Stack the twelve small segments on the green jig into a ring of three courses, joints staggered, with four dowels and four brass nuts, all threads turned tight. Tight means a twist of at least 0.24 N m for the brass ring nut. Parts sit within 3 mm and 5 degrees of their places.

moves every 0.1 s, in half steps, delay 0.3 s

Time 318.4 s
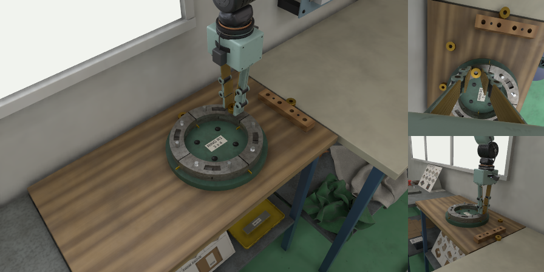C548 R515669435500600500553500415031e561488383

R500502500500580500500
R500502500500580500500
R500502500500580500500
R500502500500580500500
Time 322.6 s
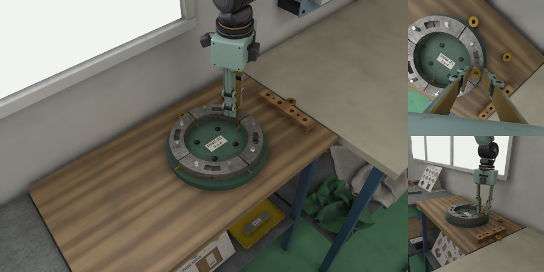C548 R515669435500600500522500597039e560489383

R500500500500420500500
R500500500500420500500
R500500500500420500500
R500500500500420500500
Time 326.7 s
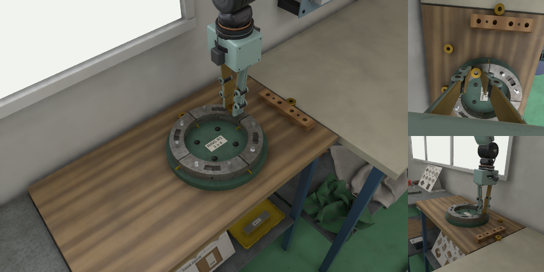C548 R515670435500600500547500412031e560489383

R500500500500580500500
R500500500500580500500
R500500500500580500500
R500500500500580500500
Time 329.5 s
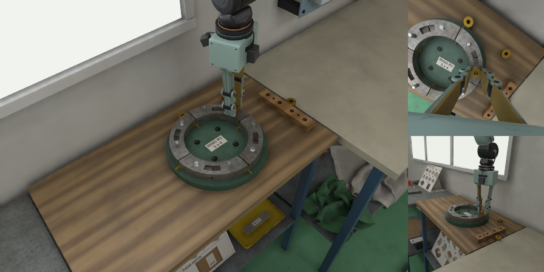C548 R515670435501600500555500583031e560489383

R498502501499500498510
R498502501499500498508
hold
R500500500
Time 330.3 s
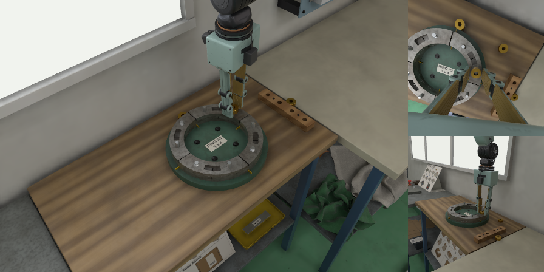C548 R515670435500600500561500579039e560489383

R500500500500422500500
R500500500500420500500
R500500500500420500500
R500500500500420500500
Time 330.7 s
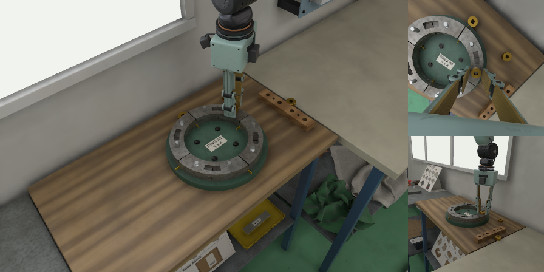C548 R515670435500600500524500597039e560489383

R500500500500420500500
R500500500500420500500
R500500500500420500500
R500500500500422500500
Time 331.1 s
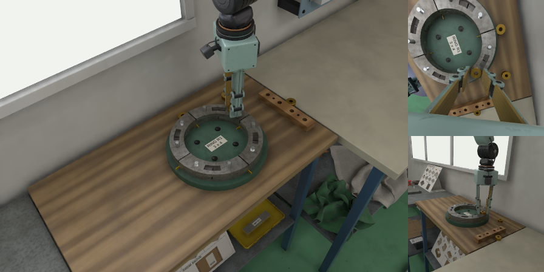C548 R515670435500600500463500593039e560489383

R500502500499422498500
R500500500500420500500
R500498500500420500500
R501498502500420500500
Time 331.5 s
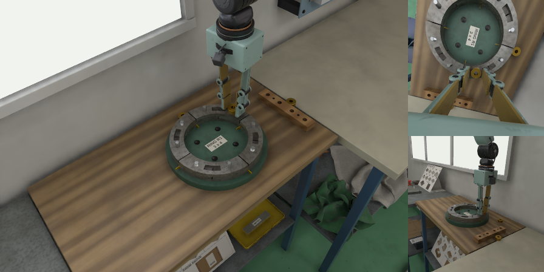C548 R515670435500600500417500556039e560489384

R500500500500420500500
R500502500500420500500
R500500500500420500500
R500500500500420500500
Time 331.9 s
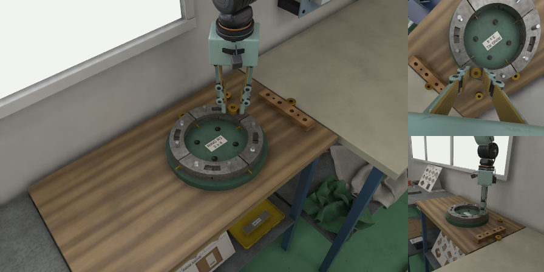C548 R515670435500600500400500497039e560489383

R500500500500420500500
R500500500500420500500
R500500500500420500500
R500500500500422500500
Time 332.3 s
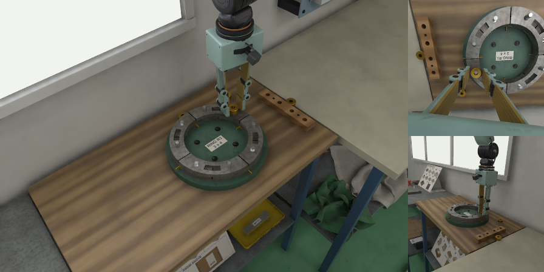C548 R515670435500600500420500440039e560489384

R500500500500422500500
R500500500500420500500
R500500500500420500500
R500500500500420500500
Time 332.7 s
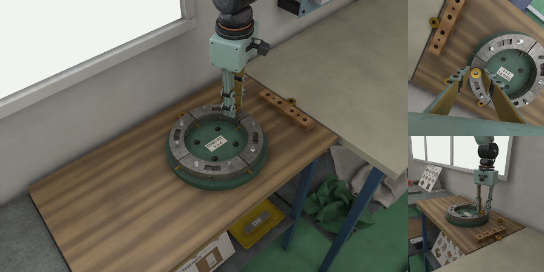C548 R515670435500600500468500405039e560489384

R500500500500420500500
R500500500500422500500
R500500500500430500500
R500500500500442500500
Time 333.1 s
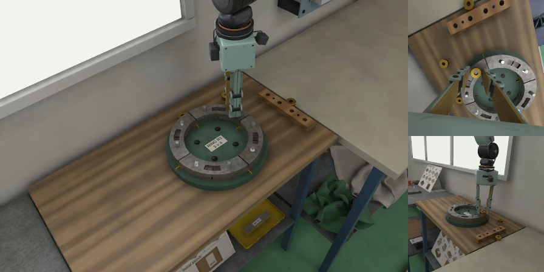C548 R515670435500600500529500404039e560489384

R500500500500466500500
hold
hold
hold
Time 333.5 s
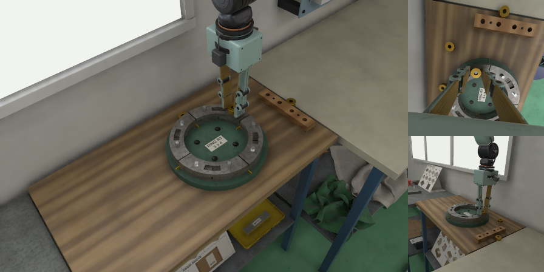C548 R515670435500600500570500429039e560489384

R500500500500500500484
hold
hold
hold
hold
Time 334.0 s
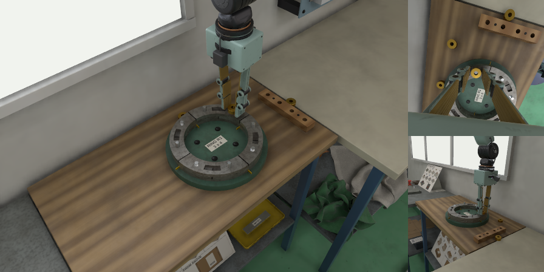C548 R515670435500600500572500430039e560489384

hold
R500500500500510500500
R500500500500532500500
R500500500500554500500
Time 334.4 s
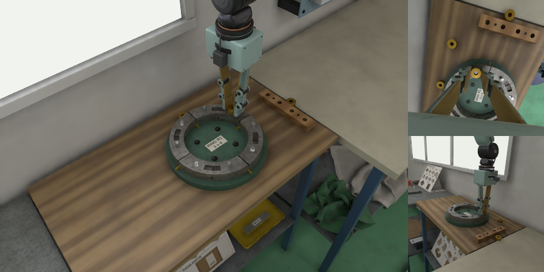C548 R515670435500600500572500430030e560489384

R500500500500570500500
R500500500500578500500
R500500500500580500500
R500500500500580500500
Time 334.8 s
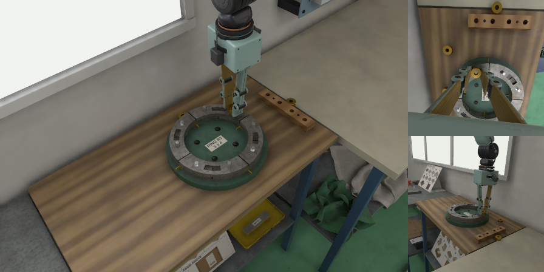C548 R515670435500600500541500409030e560489384

R500500500500580500500
R500500500500580500500
R500500500500580500500
R500500500500580500500
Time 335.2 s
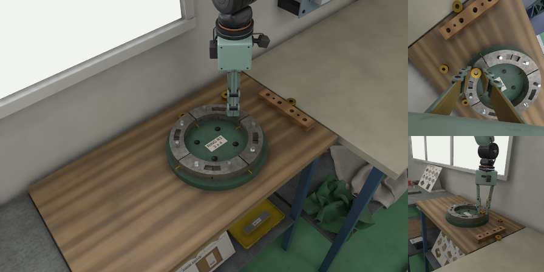C548 R515670435500600500481500402030e560489384

R500500500500580500500
R500500500500580500500
R500500500500580500500
R500500500500578500500
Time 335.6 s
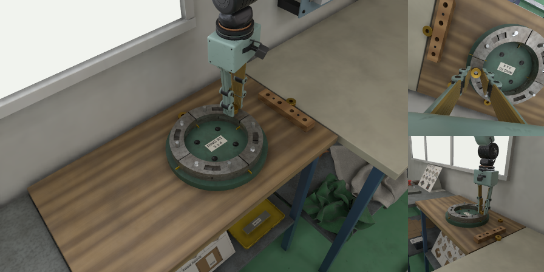C548 R515670435500600500428500430030e560489384

R500500500500578500500
R500500500500580500500
R500500500500580500500
R500500500500580500500
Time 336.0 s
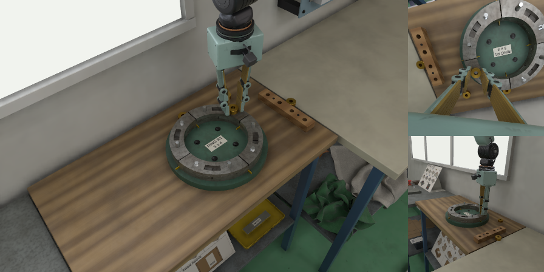C548 R515670435500600500401500484030e560489384

R500500500500580500500
R500500500500580500500
R500500500500580500500
R500500500500580500500
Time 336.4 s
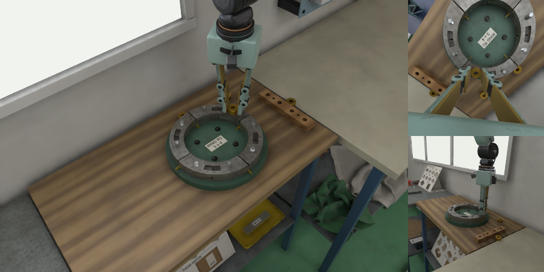C548 R515670435500600500410500543030e560489384

R500500500500580500500
R500502500500580500500
R500502500500580500500
R500502500500580500500
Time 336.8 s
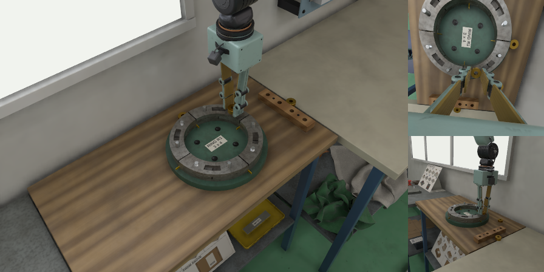C548 R515670435500600500451500587030e560489384

R500502500500580500500
R500502500500580500500
R500502500500578500500
R500502500500568500500
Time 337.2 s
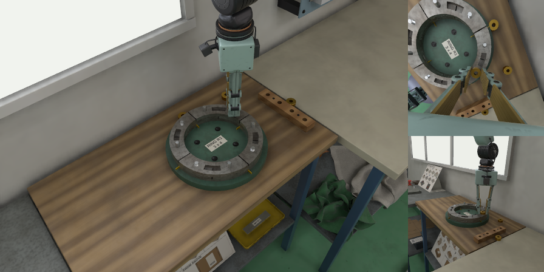C548 R515670435500600500510500599030e560489384

R500502500500554500500
R500502500500530500500
hold
hold
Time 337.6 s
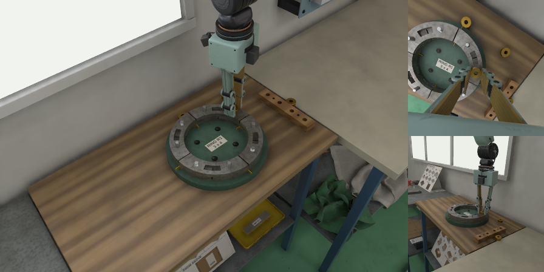C548 R515670435500600500558500581030e560489384

R500502500500498500510
R500502500500498500508
hold
hold
hold
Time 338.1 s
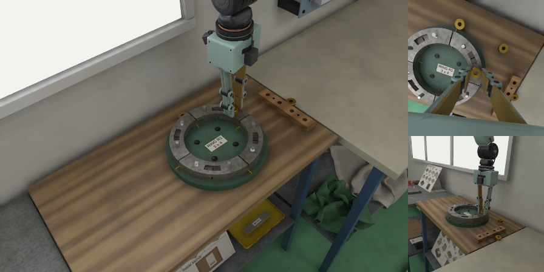C548 R515670435500600500561500579031e560489384

R500498500500486500500
R500498500500464500500
R500500500500442500500
R500500500500428500500
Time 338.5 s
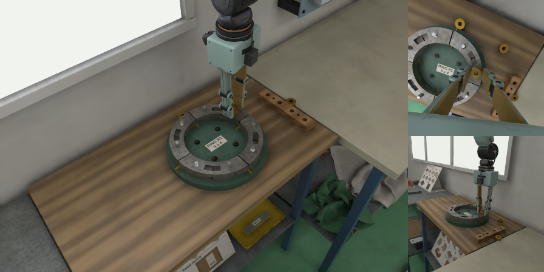C548 R515671435500600500560500580039e560489384

R500500500500420500500
R500500500500420500500
R500500500500420500500
R500500500500420500500
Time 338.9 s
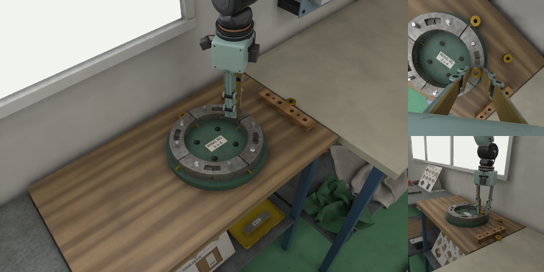C548 R515670435500600500518500598039e560489384

R500500500500420500500
R500500500500420500500
R500500500500420500500
R500500500500420500500
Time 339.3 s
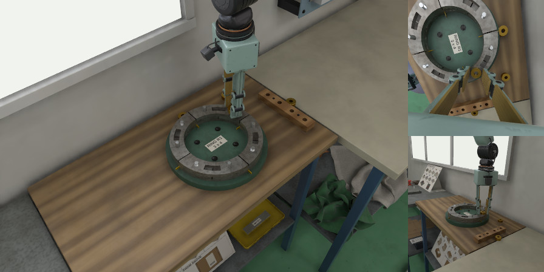C548 R515670435500600500458500591039e560489383

R500500500500420500500
R500500500499420498500
R500500500499420498500
R498502501500420500500
